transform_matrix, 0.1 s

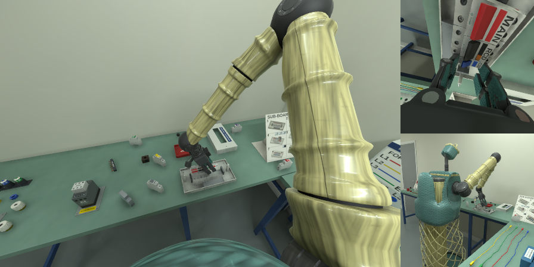R 553 -206 86, 0 -44 -90, 100 -2 1, 43. Base. Camera 133 -26 674, 75 -23 -62, -30 -96 0
matrix: 0.020 1.000 -0.001 0.553 0.896 -0.019 -0.443 -0.206 -0.443 0.008 -0.896 0.086; gripper: 0.043
base: 0.000 0.000 0.000

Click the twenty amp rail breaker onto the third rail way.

matrix: 0.019 1.000 -0.004 0.552 0.893 -0.019 -0.450 -0.206 -0.450 0.005 -0.893 0.088; gripper: 0.060
